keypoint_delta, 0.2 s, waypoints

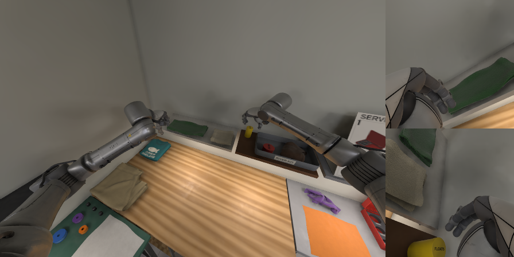R 359 429 649, 31 91 26, -64 0 77, 68, tips 12 9 134, 26 93 136, 7 92 135, -11 43 71. L -154 399 570, 5 97 25, -21 26 -94, 45, tips 14 -20 134, 25 -81 135, 6 -81 135, -11 -82 132. Base. Head 8 35. Camera 862, 0 58 82, 100 0 0

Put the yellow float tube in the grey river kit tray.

R499507508504500499496501504t500501500i500500500m500500500r500500499 L500500500501499505499502496t500500500i500500500m500499500 E500500
